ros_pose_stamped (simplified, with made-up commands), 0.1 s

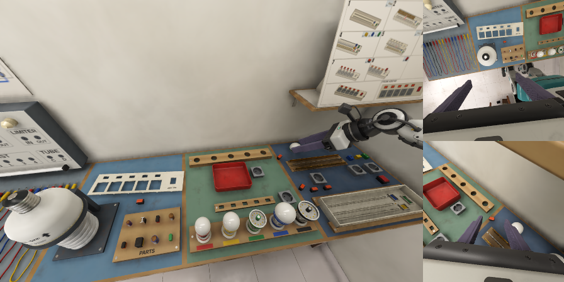R 544 -418 122, 48 39 -78, 62 -78 -1, 64. L 268 350 450, 0 0 -100, 0 -100 0, 128. Base. Head -6 43. Camera 152 -8 550, 73 -7 -68, -10 -99 0
right_pose: {position: {x: 0.5440, y: -0.4178, z: 0.1221}, orientation: {x: -0.892, y: -0.311, z: -0.310, w: 0.112}}
right_gripper: {position: 0.0637}
left_pose: {position: {x: 0.2675, y: 0.3500, z: 0.4498}, orientation: {x: 1.000, y: 0.001, z: 0.001, w: 0.000}}
left_gripper: {position: 0.1280}
base: {forward: 0.0000, left: 0.0000, turn_left: 0.000}
head: {pan: -0.100, tilt: 0.751}

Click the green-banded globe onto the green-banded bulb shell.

right_pose: {position: {x: 0.5900, y: -0.4572, z: 0.1019}, orientation: {x: -0.917, y: -0.204, z: -0.333, w: 0.073}}
left_pose: {position: {x: 0.2675, y: 0.3504, z: 0.4498}, orientation: {x: 1.000, y: 0.001, z: 0.000, w: 0.000}}
base: {forward: -0.0001, left: 0.0000, turn_left: 0.000}
